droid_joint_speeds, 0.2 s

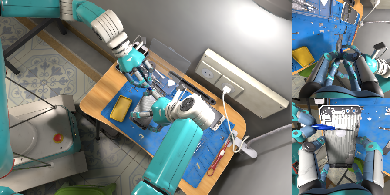R joints 105 52 -72 71 125 -90 134, 571 -142 130, -39 41 -82, -12 -91 -40, 96, tips 0 -55 124, 53 0 124, 0 54 123, -56 0 124. L joints 84 26 -38 100 -127 75 72, 589 -61 164, 37 -63 -68, 92 13 38, 4, tips 0 8 123, 9 0 123, 0 -9 123, -10 0 123. Torso joints 44. Base. Camera 474 -329 785, 15 33 -93, 95 -30 5

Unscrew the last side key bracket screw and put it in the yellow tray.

[0.00, 0.00, 0.00, 0.00, 0.00, 0.00, 0.00, 0.36, 0.000, 0.000, 0.000, 0.000, 0.000, 0.000, 0.000, 0.000, 0.000, 0.000, 0.000, 0.000, 0.29, 0.29, -0.41, -0.02, 0.28, -0.27, -1.89, 1.00, 0.000, -0.005, -0.002, -0.013, 0.000, -0.012, 0.000, 0.013, -0.010, 0.013, 0.000, -0.010, 0.000, 0.000, 0.000, 0.00]
